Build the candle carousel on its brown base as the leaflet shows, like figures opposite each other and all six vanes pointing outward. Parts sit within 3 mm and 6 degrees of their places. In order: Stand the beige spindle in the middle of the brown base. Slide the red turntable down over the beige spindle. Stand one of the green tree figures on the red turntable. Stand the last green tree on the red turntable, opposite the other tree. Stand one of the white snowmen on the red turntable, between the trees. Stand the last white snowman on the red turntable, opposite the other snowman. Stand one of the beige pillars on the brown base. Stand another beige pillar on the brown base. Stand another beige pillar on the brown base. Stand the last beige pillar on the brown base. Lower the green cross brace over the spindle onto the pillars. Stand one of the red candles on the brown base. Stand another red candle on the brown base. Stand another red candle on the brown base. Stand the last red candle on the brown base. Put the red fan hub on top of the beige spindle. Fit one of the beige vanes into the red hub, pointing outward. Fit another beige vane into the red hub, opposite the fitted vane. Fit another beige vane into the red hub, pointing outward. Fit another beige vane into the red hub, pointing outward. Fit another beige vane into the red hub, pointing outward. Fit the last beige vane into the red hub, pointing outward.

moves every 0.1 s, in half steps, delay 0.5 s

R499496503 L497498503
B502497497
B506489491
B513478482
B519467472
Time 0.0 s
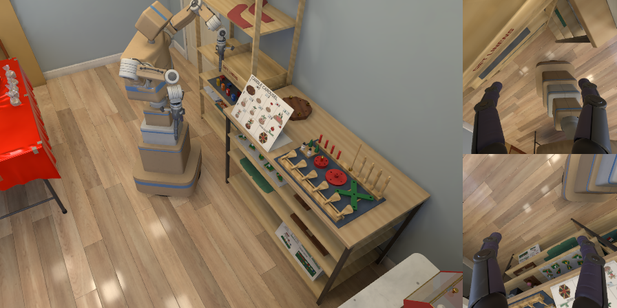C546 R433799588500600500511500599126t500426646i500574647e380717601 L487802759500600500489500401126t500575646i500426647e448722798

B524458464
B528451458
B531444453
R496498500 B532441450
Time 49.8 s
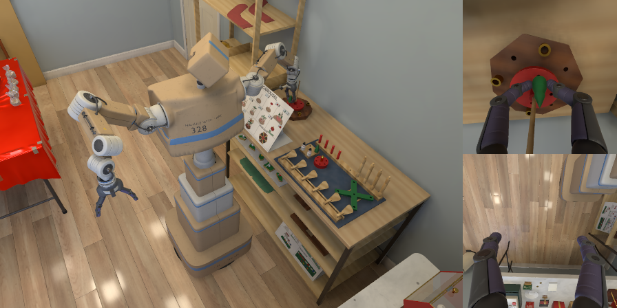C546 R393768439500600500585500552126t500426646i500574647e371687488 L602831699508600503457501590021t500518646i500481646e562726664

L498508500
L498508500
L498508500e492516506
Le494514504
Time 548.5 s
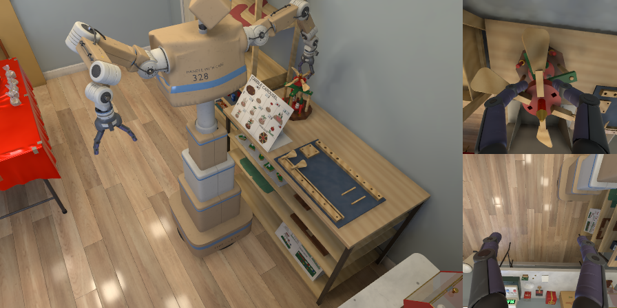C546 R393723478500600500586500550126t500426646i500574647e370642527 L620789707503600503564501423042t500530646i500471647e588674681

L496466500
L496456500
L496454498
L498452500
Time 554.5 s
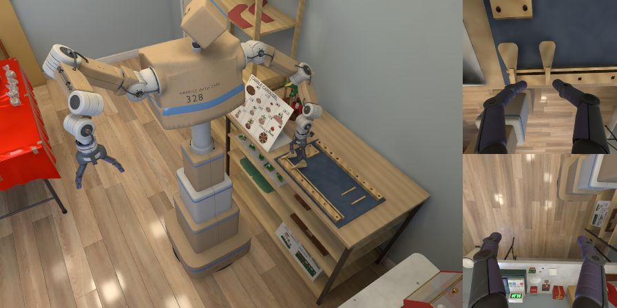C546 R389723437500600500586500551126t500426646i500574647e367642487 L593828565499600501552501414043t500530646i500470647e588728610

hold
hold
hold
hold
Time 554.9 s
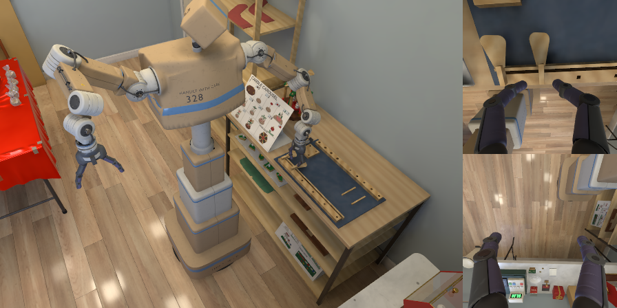C546 R389723438500600500586500551126t500426646i500574647e367642487 L592832561500600500551500414043t500530646i500470647e587732606

hold
hold
L500498502
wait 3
L500504502t500495500i500505500
L500512502
L500524500t500495500i500505500
L500532500t500495500i500505500
L500534500t500495500i500505500
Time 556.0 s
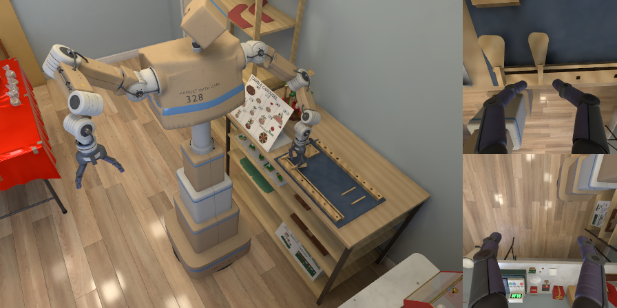C546 R389723438500600500586500551126t500426646i500574647e367642487 L592832561500600500551500414043t500530646i500470647e586732606

L500532502500498498500t500495500i500505500
L500522502t500495500i500505500
L500514502t500495500i500505500
L500506502t500495500i500505500
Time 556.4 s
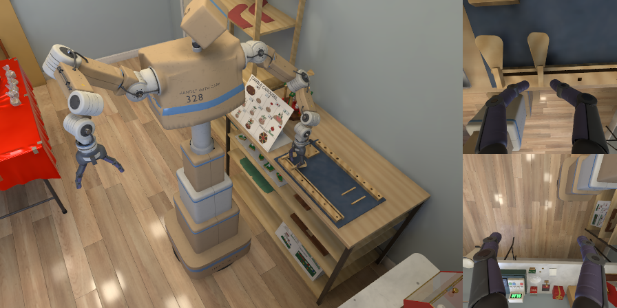C546 R389723438500600500586500551126t500426646i500574647e367642487 L593835561500600500551500414034t500525646i500475646e586733605

Lt500495500i500505500
L498498502t500495500i500505500
Lt500495500i500505500
Lt500499500i500505500
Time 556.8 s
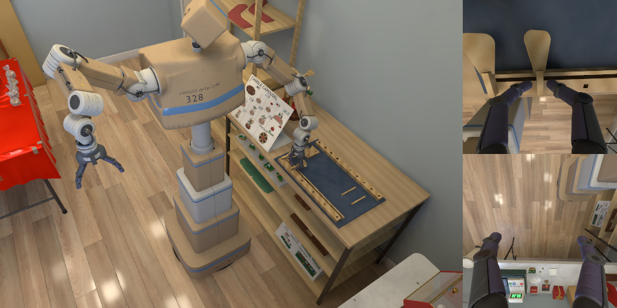C546 R389723438500600500586500551126t500426646i500574647e367642487 L593842561500600500552500414022t500519646i500480647e583737602

Lt500496498i500506498
Lt500490495i500514493
Lt500483492i500522489
Lt500483492i500522488
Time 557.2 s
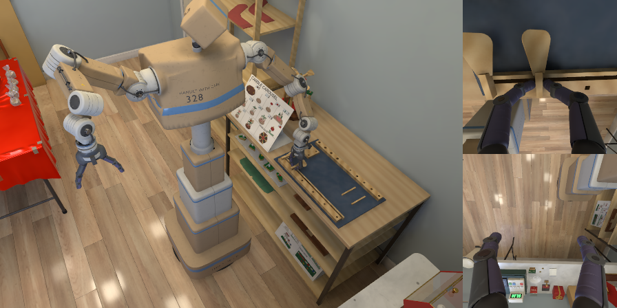C546 R389723438500600500586500551126t500426646i500574647e367642487 L593843561500600500552500414011t500513646i500486647e583737602

L500492502i500522489
L500484502
L500472502
L498464502
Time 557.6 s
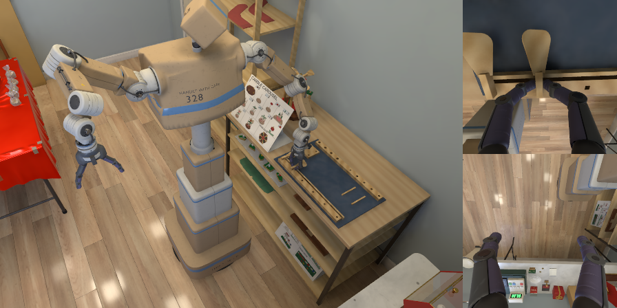C546 R389723438500600500586500551126t500426646i500574647e367642487 L593843561501600500552500414007t500512646i500488647e583737602

L498458502
L500458502
L500466502
L500476502
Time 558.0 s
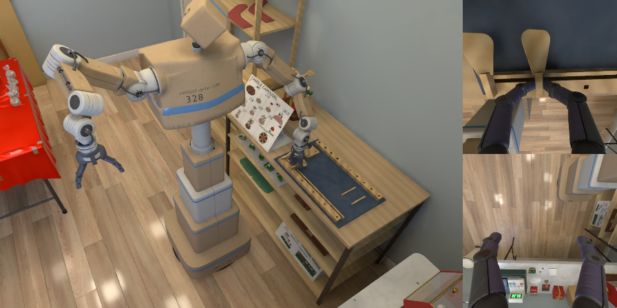C546 R389723438500600500586500551126t500426646i500574647e367642487 L593842561501600500552500414006t500511646i500488646e583736602

hold
hold
L498498500
hold
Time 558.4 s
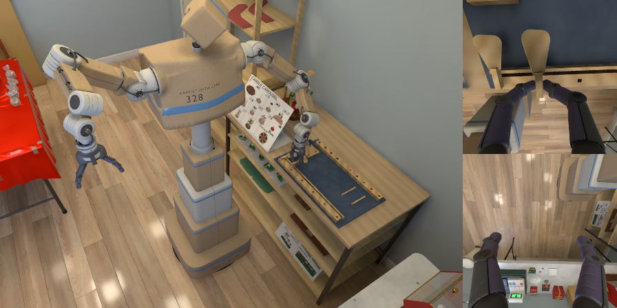C546 R389723438500600500586500551126t500426646i500574647e367642487 L593834561501600500552499414006t500511646i500488646e586733605

hold
hold
B498503500
B493510500
B485521500
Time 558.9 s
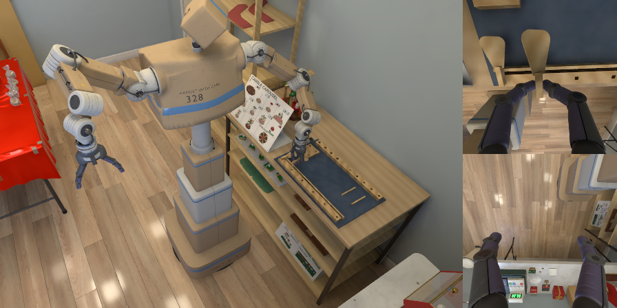C546 R389723438500600500586500551126t500426646i500574647e367642487 L593832561501600500552500414006t500511646i500488646e587731606

B478530500
B474536500
B473537500
B476533500
B481526500
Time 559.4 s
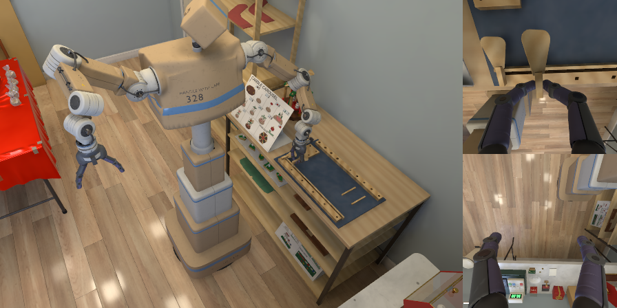C546 R390724438500600501586499551126t500426646i500574647e367642489 L593831562501600500552500414006t500511646i500488646e588731608

B489515500
hold
hold
hold
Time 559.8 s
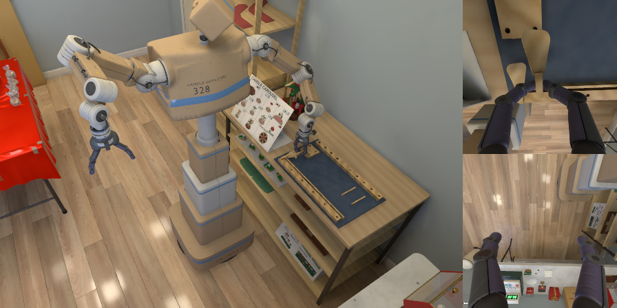C546 R397722456500600500586500551126t500426646i500574647e374641504 L600832578500600500552500414006t500511646i500488646e594731623

hold
hold
hold
hold
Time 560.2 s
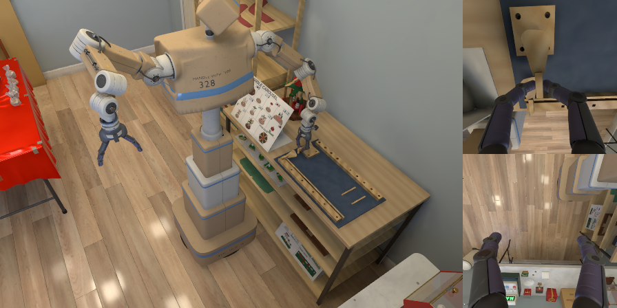C546 R400723463500600500586500551126t500426646i500574647e378642512 L604832586500600500552500414006t500511646i500488646e598732630

hold
hold
hold
L498484508500498500500
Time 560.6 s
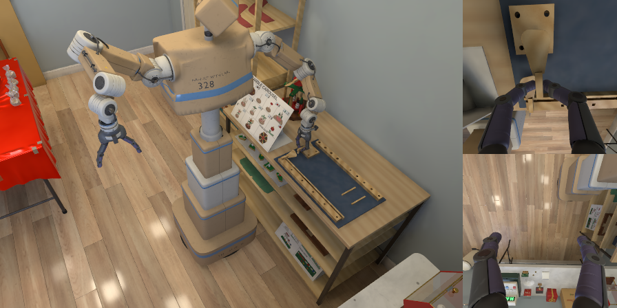C546 R400723462500600500586500551126t500426646i500574647e377642512 L604832585501600500552500414006t500511646i500488646e598731631

L498468514500494500500
L499444524500488500500
L499422532500484500500
L499400542500478500500
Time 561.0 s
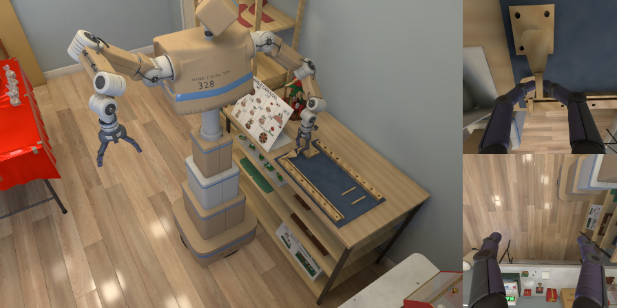C546 R400723462500600500586500551126t500426646i500574647e378642512 L604832585500600500552500414006t500511646i500488646e598731631

L499386548500474502500
L499382554500472502500
L500386562502468502500
L498404576502460502500
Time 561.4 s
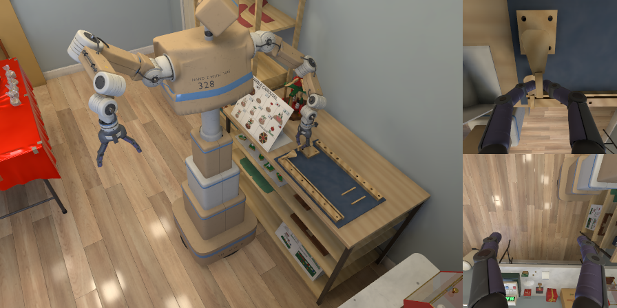C546 R400723462500600500586500551126t500426646i500574647e377642512 L603826587501600500555499417006t500511646i500488646e599728634

L498418590502452502500
L497438606500444502500
L495454618500436502500e469340527
L495464626500432502500
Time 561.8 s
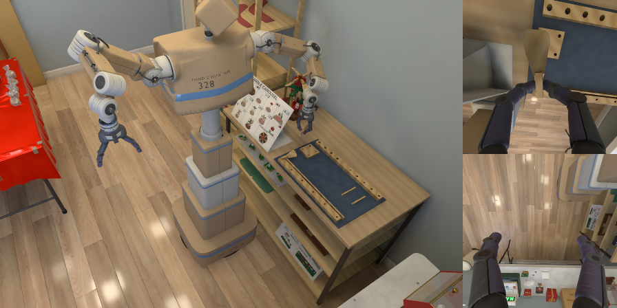C546 R400723462500600500586500551126t500426646i500574647e378642512 L604804596501600499569498427006t500511646i500488646e604712645

L497466630500428502500
L499468632500428502500
L499468628500430502500
L497472630500430502500
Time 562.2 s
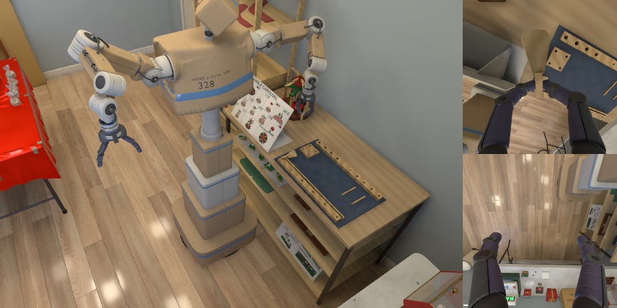C546 R400723463500600500586500551126t500426646i500574647e378642512 L603788614502600501588499452006t500511646i500488646e604683654

L497476630500430502500
L497482630500432502500
L495486634502430502500
L495490632502430502500
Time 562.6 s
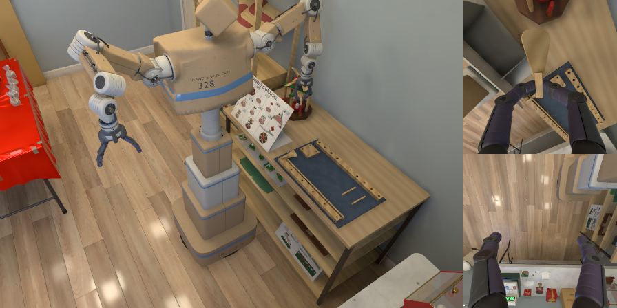C546 R400723463500600500586500551126t500426646i500574647e378642512 L603781639500600501600500499006t500511646i500488646e595660658

L495492632502430502500
L497500620502436502500
L497510606502444502500
L498520580502456502500
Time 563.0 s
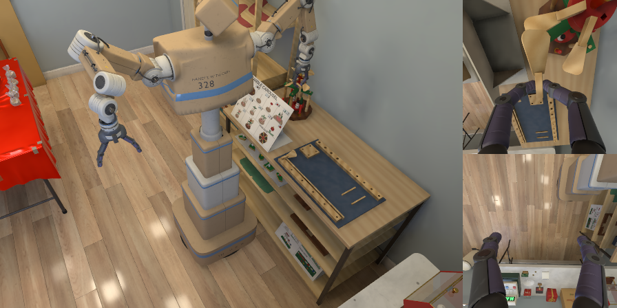C546 R400723463500600500586500551126t500426646i500574647e378642512 L603777665498600501588501547006t500511646i500488646e586653663

L497526556502470500500
L499520528502484500500
L498512512
L498506504502498500500
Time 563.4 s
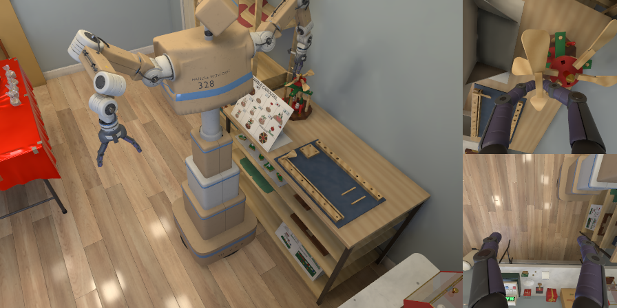C546 R400723463500600500586500551126t500426646i500574647e378642512 L602776691496600500556502583006t500511646i500488646e582656670

hold
L498500500
hold
hold
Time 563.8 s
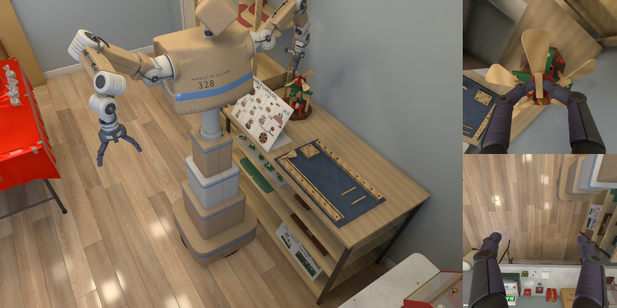C546 R400723463500600500586500551126t500426646i500574647e378642512 L602781704496600499534502594006t500511646i500488646e581665676

hold
hold
hold
hold
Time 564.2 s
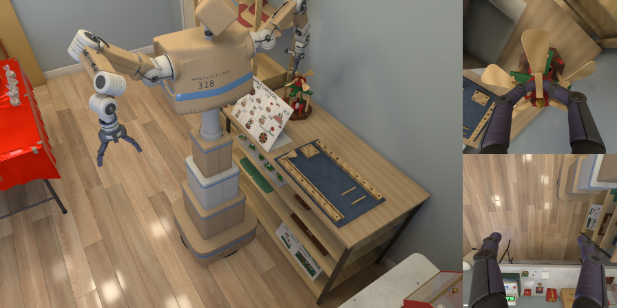C546 R400723463500600500586500551126t500426646i500574647e378642512 L602782704496600500533502594006t500511646i500488646e582666676

L498498502
L496502502
L496506500
L496508500
L498508500
L498510500
L498510500
L498510500
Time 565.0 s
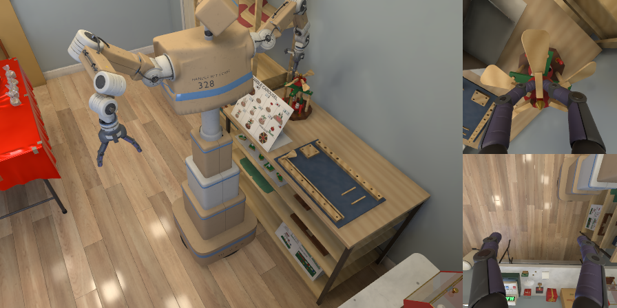C546 R400723463500600500586500551126t500426646i500574647e378642512 L601782704496600500533501594006t500511646i500488646e582666676

L498508500
L498508500
L498508500
L498508500
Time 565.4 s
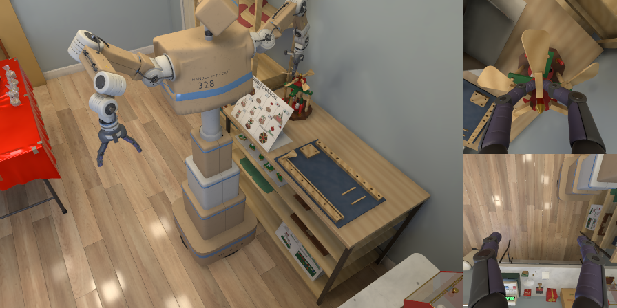C546 R400723463500600500586500551126t500426646i500574647e378642512 L601785704496600500534501594006t500511646i500488646e582668676

L498506500
hold
hold
hold
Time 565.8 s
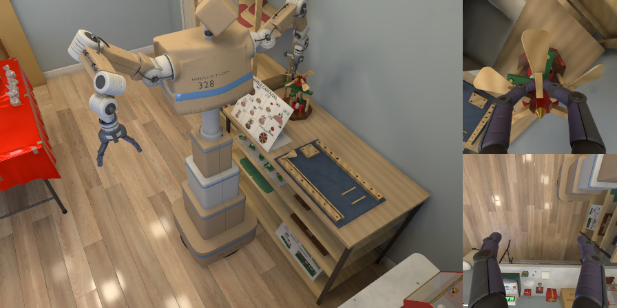C546 R400723463500600500586500551126t500426646i500574647e378642512 L601787704496600500533501594006t500511646i500488646e583670677

hold
hold
hold
hold
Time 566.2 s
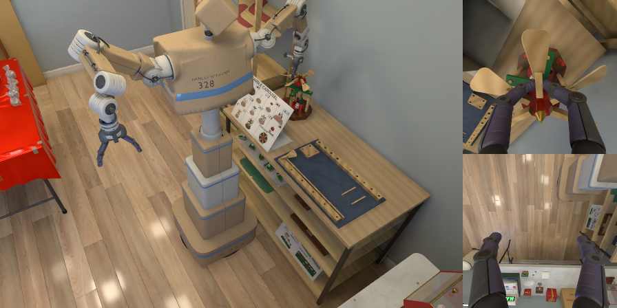C546 R400723463500600500586500551126t500426646i500574647e378642512 L601788704496600500533501594006t500511646i500488646e583671677

Lt500492497i500512495
Lt500501500i500501500
Lt500502500i500498500
Lt500504500i500496500
Lt500511500i500490500
Lt500518500i500482500
Lt500514500i500487500
hold
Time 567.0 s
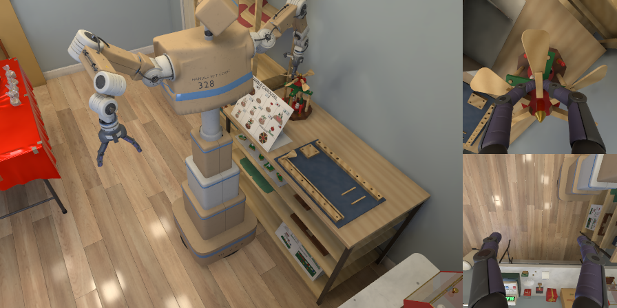C546 R400723463500600500586500551126t500426646i500574647e378642512 L601788704496600500534501594007t500512646i500487646e583671677

hold
hold
L498494500
L498490500
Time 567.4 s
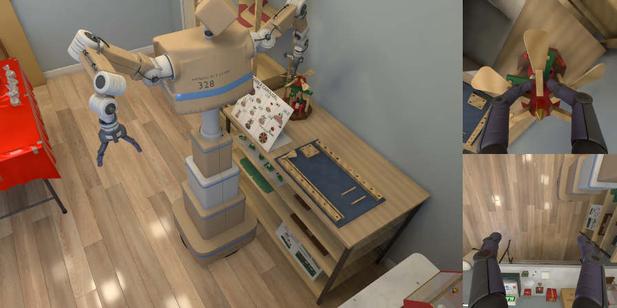C546 R400723463500600500586500551126t500426646i500574647e378642512 L601788704496600500534501594028t500523646i500478647e583671677

L498480500
L500468500
L502460492500498500500
L501460476500494502500
L505466452500490502500
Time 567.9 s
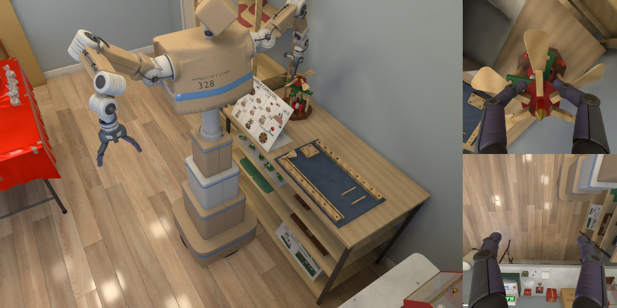C546 R400723463500600500586500551126t500426646i500574647e378642512 L601788704496600500534501594043t500530646i500471646e583671677

L508478426500486504500
L512492402500482506500
L513506386500478508500e518494482
L517516374502474508500e526510483
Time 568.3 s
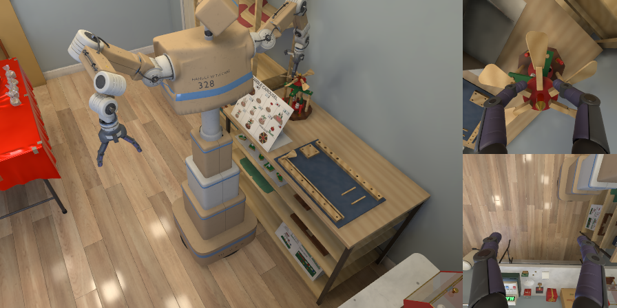C546 R400723463500600500586500551126t500426646i500574647e378642512 L602783704496600500533501594043t500530646i500471646e582666676

L521520371502474508500
L521524377500476508500
L521528379498476508500
L523534379498476508500
